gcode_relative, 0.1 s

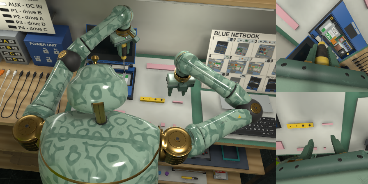R 419 -269 971, 6 2 -100, 17 -98 -1, 52. L 605 -9 1013, -1 -1 -100, -58 82 -1, 29. Base. Camera -246 -124 1842, 60 3 -80, 8 -100 3

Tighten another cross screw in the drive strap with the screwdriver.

T2 G91 G1 X0.0 Y0.0 Z0.0 A-0.1 B-0.1 C-11.4 S0.3
